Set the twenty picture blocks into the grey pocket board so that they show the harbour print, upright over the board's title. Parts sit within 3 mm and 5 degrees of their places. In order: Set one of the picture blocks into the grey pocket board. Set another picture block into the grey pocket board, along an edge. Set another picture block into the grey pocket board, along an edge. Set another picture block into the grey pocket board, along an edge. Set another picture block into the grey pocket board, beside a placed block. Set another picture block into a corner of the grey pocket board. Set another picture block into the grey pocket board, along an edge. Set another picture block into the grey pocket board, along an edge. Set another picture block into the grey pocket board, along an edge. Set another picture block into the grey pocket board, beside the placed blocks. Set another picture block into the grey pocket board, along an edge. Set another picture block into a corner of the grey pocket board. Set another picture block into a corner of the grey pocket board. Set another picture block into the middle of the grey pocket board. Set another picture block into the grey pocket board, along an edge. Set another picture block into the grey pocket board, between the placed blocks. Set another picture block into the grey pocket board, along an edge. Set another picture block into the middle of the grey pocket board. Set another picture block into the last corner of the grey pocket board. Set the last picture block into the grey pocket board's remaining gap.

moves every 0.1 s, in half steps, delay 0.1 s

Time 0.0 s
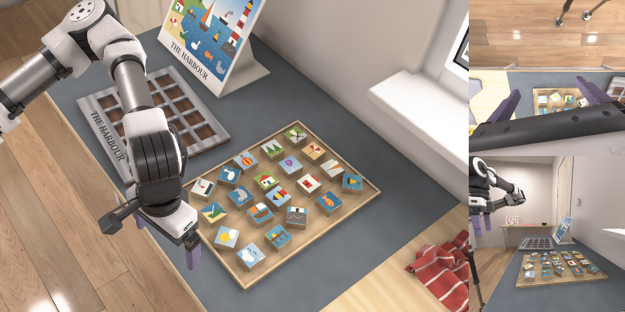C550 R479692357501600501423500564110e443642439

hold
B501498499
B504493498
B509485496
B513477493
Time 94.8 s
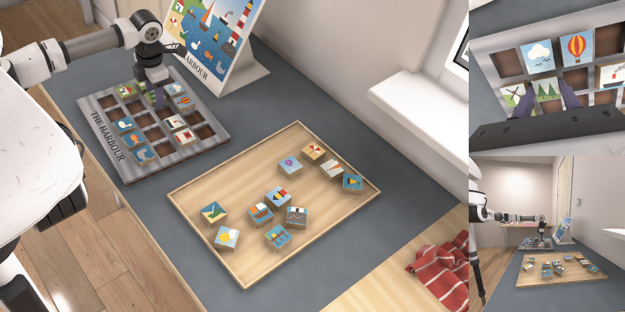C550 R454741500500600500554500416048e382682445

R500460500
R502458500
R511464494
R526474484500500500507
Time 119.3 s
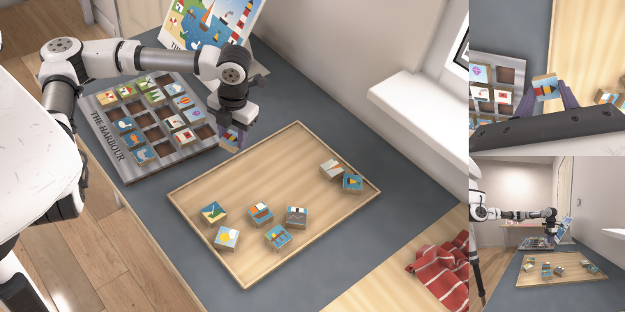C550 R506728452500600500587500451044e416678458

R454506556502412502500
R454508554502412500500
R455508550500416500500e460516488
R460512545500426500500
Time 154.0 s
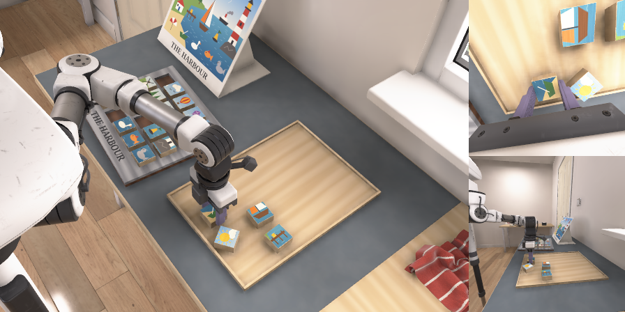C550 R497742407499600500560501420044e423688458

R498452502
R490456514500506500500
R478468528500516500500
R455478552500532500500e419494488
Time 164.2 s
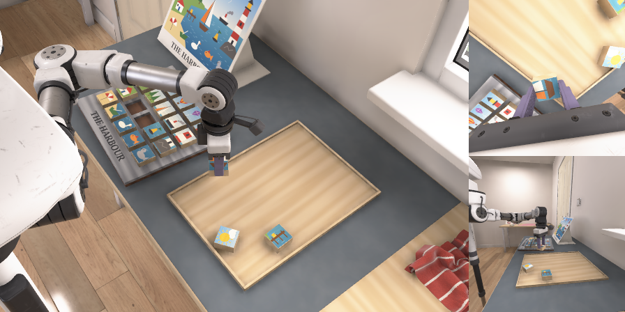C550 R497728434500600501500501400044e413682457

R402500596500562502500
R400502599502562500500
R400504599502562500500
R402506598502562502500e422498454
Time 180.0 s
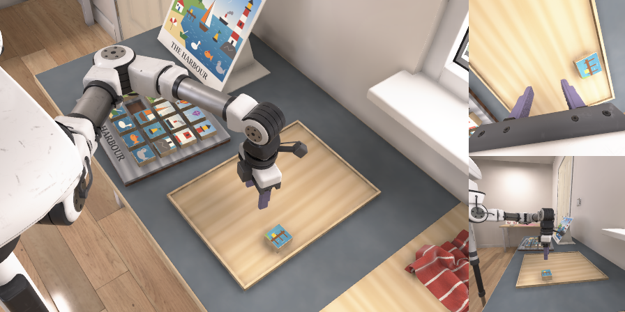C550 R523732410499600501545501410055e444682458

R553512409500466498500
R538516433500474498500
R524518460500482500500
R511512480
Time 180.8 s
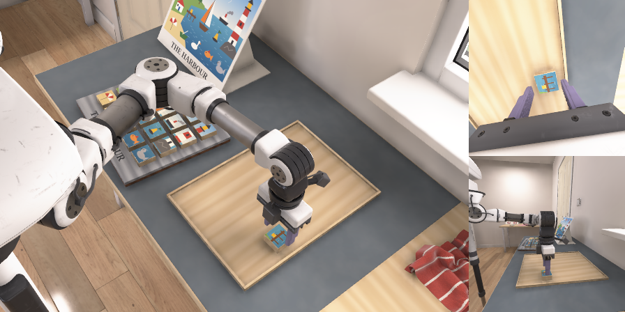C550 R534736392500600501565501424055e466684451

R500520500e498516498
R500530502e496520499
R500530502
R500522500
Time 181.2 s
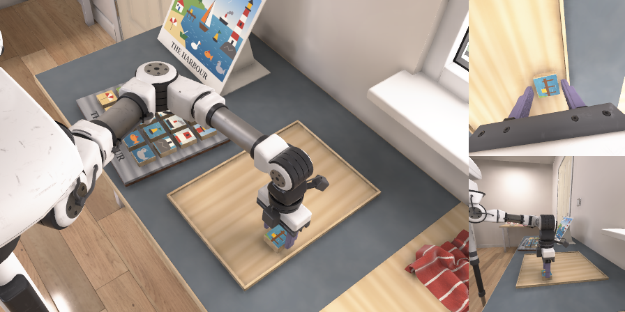C550 R534741392500600501565501424055e466687451

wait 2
R500500498500500500479
hold
R500500500
hold
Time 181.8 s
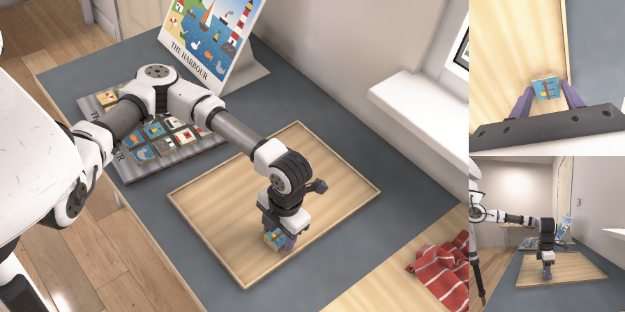C550 R534743392500600501565501424055e466689451

hold
hold
hold
hold
R500486500
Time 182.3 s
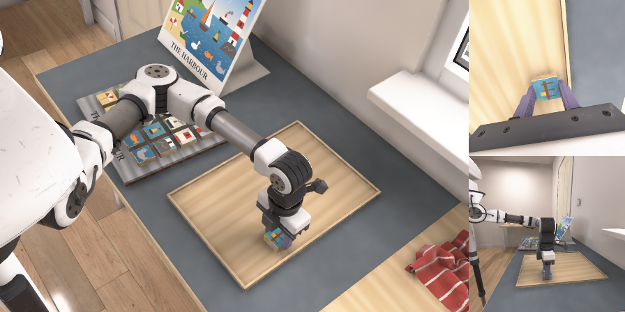C550 R534743392500600501565501424044e466689451

R500470500
R500456500
R498452502
R492460511500504500500
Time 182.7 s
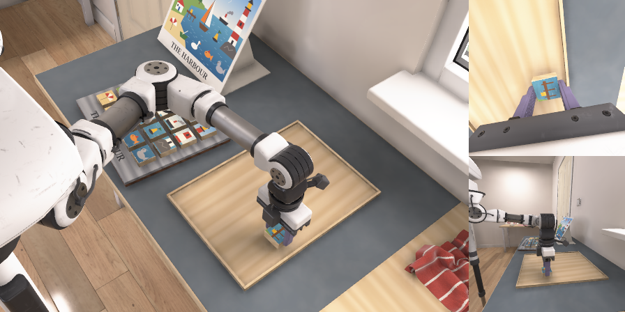C550 R534737392500600501565501424044e466686451

R478472526500510500500
R459482547500522500500
R438486566500534500500
R424490583500542500500e381500531
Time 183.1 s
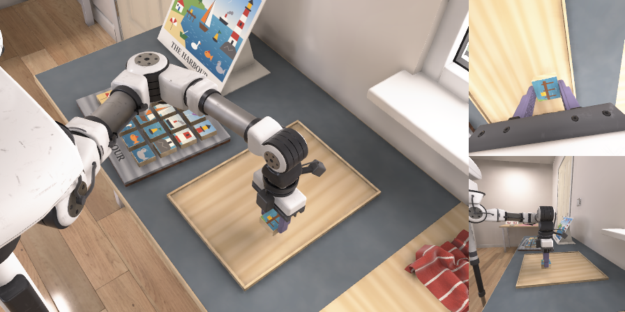C550 R529731397500600501559501419044e460682454

R417490592500544500500e372504522
R416492594500546500500
R414492595500546502500
R414494595500546502500
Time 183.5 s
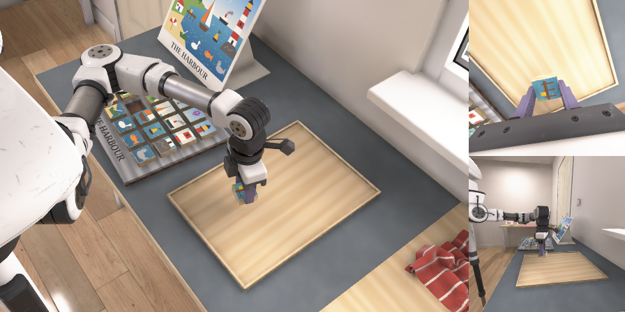C550 R512729415501600501531501405044e434682459

R414496595500546500500
R414498595500548500500e379502474
R414498596502548500500e388504467
R416500596502548502500e401502465
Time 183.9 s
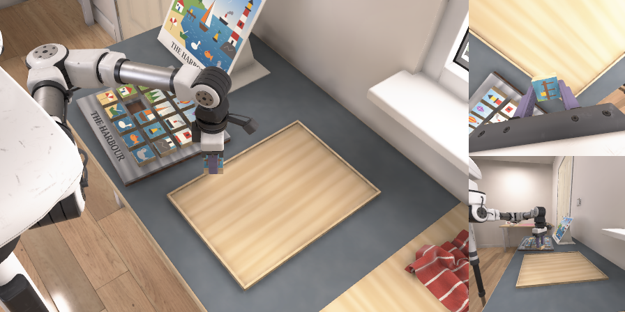C550 R494728435500600500498500400044e407682456

R416500594502546502500
R414502595500546502500
R414502595500548500500
R414506595500548500500
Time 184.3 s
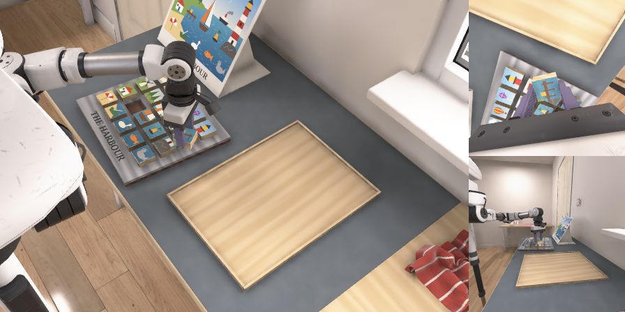C550 R476728455500600501465500406044e387682448

R414506595502546500500
R414508595502546502500e454500467
R416508594502548502500e465500473
R421510589500544502500e475500480
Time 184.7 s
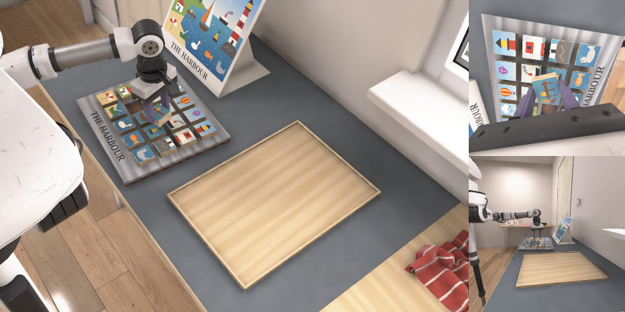C550 R458729474500600500436500423044e375681440

R428510580500540500500
R446514557502530500500
R467518536502518502500
R486530516502508502500
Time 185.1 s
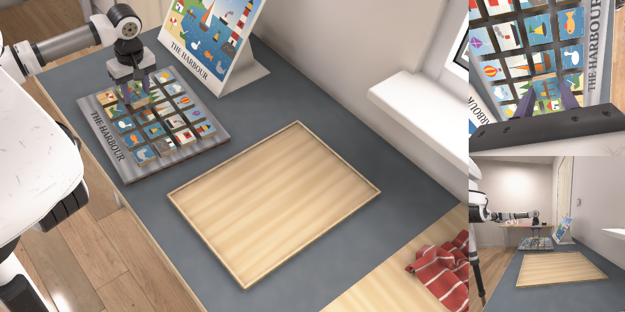C550 R443731491500600500417500444044e371681437

R497538505500504500500
R500526500
hold
R502500500
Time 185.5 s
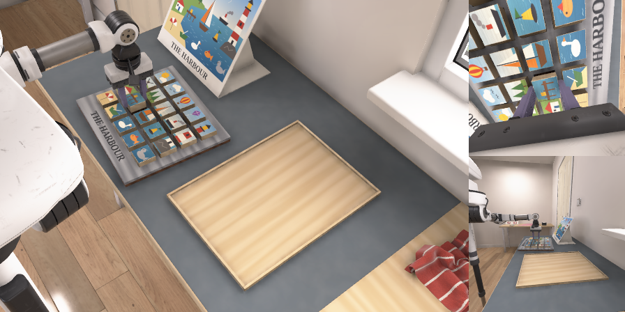C550 R441737493499600500415500447044e371683436

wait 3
R500502498
R500504500
R502506500
R502508500
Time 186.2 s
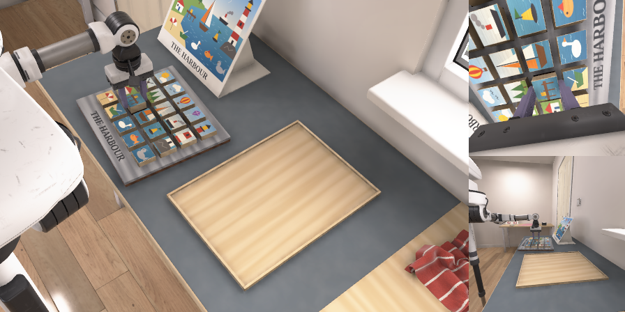C550 R441738493499600500415500447044e371684436

R500512500
R500512500
R500512500
R500508500
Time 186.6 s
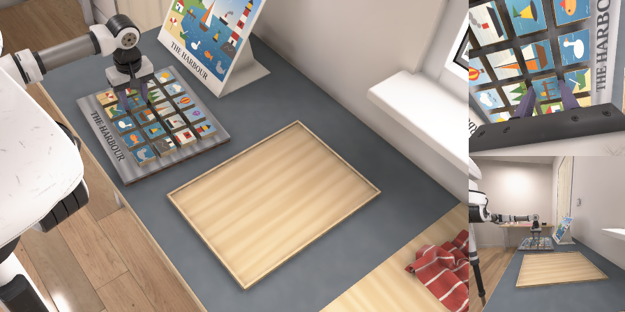C550 R442740493500600500415500447044e371685436

hold
hold
R500502500500500500510
R500502500500500500504
hold
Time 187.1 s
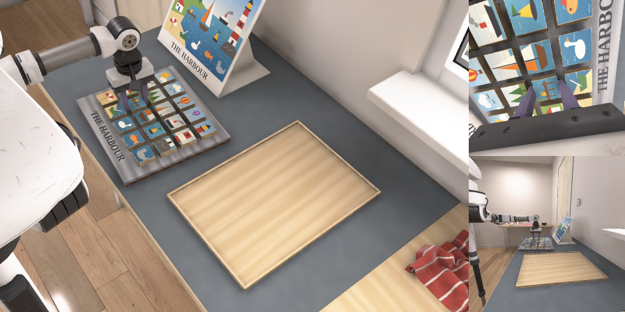C550 R442741493499600501415500447044e371685436

hold
hold
hold
hold
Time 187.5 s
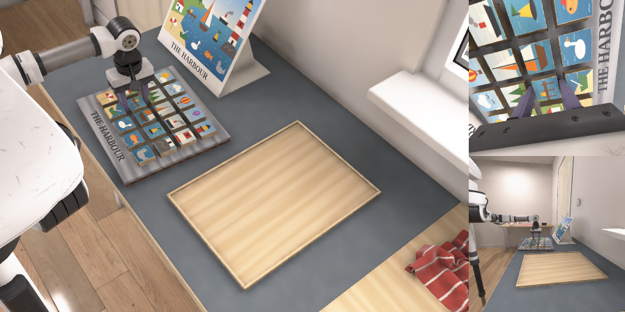C550 R442741493499600501415500447048e371685436

hold
R500486500
R500472500
R498460500
R498452500
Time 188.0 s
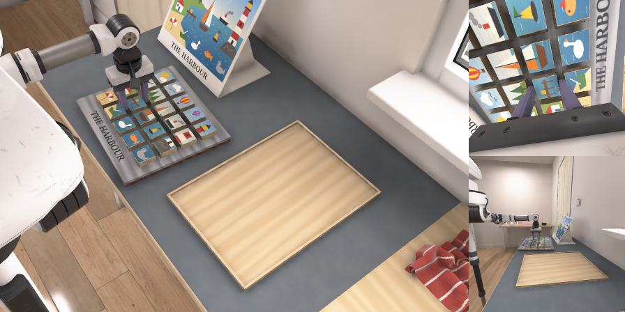C550 R442738493499600501415500447048e371684436

R490434500
R478418499500500500512e491466495
R457408499
R443408495498500498500
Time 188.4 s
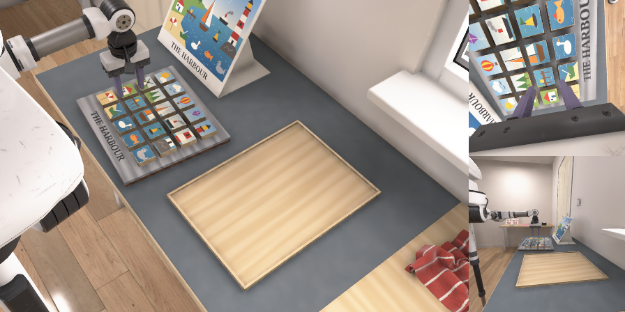C550 R440725492499600501415500447048e370677436

R447406496e471422468
R465414497e487424482
R486446500e497456492
R496482501e500488498
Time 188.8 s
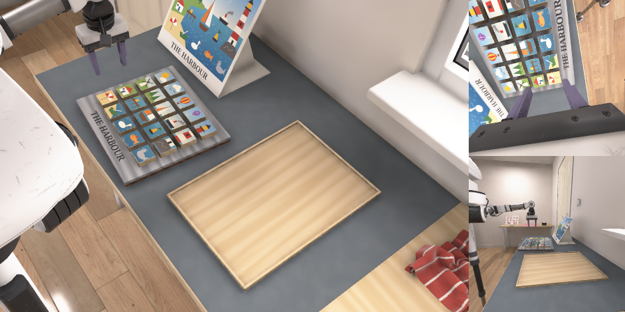C550 R430706491500600500415500447060e365664431

hold
R500500500
hold
hold
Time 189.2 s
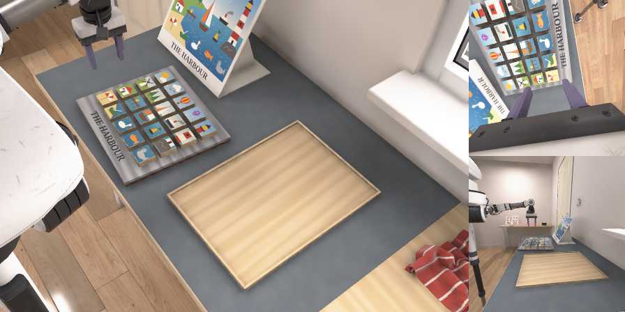C550 R429703491500600500415500447060e365663430

hold
hold
hold
hold
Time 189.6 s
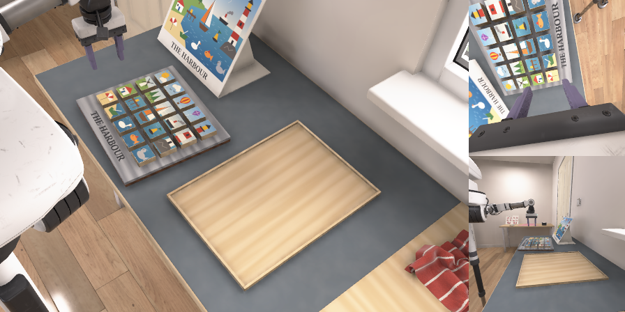C550 R429704491500600500415500447060e365663430

hold
hold
hold
hold
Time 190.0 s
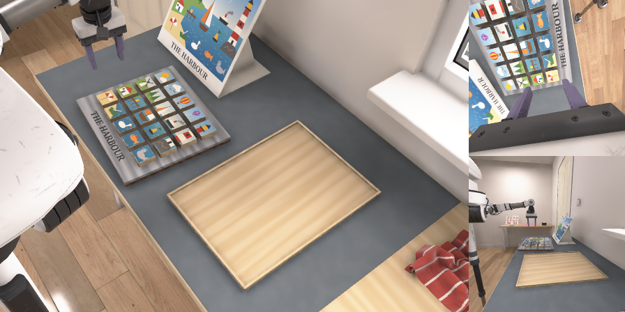C550 R429704491500600500415500447060e365663430

done
